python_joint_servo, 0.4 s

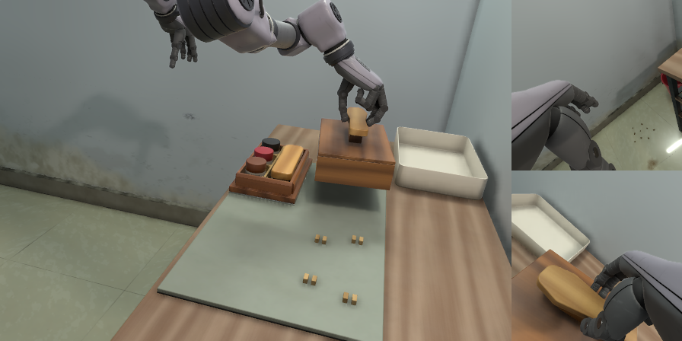R joints 4 24 75 -13 -72 82, 428 -556 195, 0 0 -100, 20 -98 0, 39, tips 15 19 125, 23 74 126, 5 73 125, -12 43 56, -28 40 50. L joints 29 -17 56 158 50 -168, 622 -11 218, 0 0 -100, -100 0 0, 96, tips 15 12 123, 26 -105 124, 5 -106 125, -16 -106 122, -40 -102 103. Torso joints 739. Base. Camera -520 -649 479, 86 29 -42, 35 -93 7
right.servo_j([0.074, 0.418, 1.314, -0.227, -1.257, 1.425])
right.gripper.move(0.039)
right.move_thumb(0.015, 0.019, 0.125)
right.move_index(0.023, 0.074, 0.126)
right.move_middle(0.005, 0.073, 0.125)
right.move_ring(-0.012, 0.043, 0.056)
right.move_little(-0.028, 0.040, 0.050)
left.servo_j([0.513, -0.297, 0.977, 2.755, 0.876, -2.927])
left.gripper.move(0.096)
left.move_thumb(0.015, 0.012, 0.123)
left.move_index(0.026, -0.105, 0.124)
left.move_middle(0.005, -0.106, 0.125)
left.move_ring(-0.016, -0.106, 0.122)
left.move_little(-0.040, -0.102, 0.103)
torso.move(0.739)
base.move(0.000, 0.000, 0.000)

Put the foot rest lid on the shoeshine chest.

right.servo_j([-0.032, 0.450, 1.455, -0.148, -1.133, 1.191])
right.gripper.move(0.024)
right.move_thumb(0.018, 0.054, 0.113)
right.move_index(0.022, 0.055, 0.121)
right.move_middle(0.005, 0.056, 0.119)
right.move_ring(-0.012, 0.042, 0.056)
right.move_little(-0.027, 0.040, 0.051)
left.servo_j([0.516, -0.297, 0.971, 2.754, 0.873, -2.924])
